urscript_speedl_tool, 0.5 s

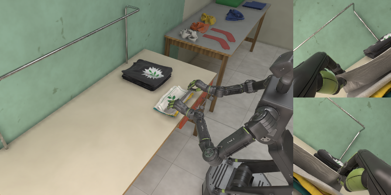R 357 1103 1464, -69 63 35, -56 -78 29, 0, tips 14 43 123, 22 49 125, 6 50 127, -12 47 122, -27 61 108. L 203 1102 1261, -61 62 50, 48 79 -39, 0, tips 12 -43 123, 21 -49 125, 7 -52 127, -12 -47 122, -28 -49 109. Base. Camera 1968, 2 63 77, 100 -3 0

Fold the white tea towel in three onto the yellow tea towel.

speedl(in_tool([0.000, -0.003, -0.001, -0.02, 0.00, 0.00]), a=5) # right
rq_move(255) # right
set_thumb([-0.005, -0.033, 0.019]) # right
set_index([0.003, 0.027, 0.013]) # right
set_middle([-0.001, 0.021, 0.007]) # right
set_ring([-0.002, 0.009, 0.000]) # right
set_little([0.000, 0.006, 0.002]) # right
speedl(in_tool([0.001, 0.002, -0.003, 0.02, 0.00, 0.01]), a=5) # left
rq_move(255) # left
set_thumb([-0.005, 0.034, 0.019]) # left
set_index([0.003, -0.029, 0.015]) # left
set_middle([0.000, -0.019, 0.008]) # left
set_ring([-0.001, -0.010, 0.000]) # left
set_little([-0.002, -0.012, 0.001]) # left
set_base([0.000, 0.000, 0.000])
